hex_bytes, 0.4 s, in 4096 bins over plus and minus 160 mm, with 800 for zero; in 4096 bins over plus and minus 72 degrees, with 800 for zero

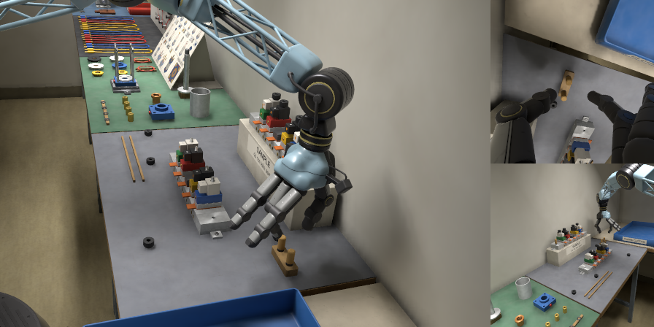R 146 565 811, -8 100 -4, -83 -9 -56, 57, tips 0 -41 176, 30 125 157, 0 39 178, -30 124 157. Camera 681, 4 47 88, 100 -9 0

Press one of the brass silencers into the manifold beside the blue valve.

82F7FF836800800800A07800800800800800800800800800800800800
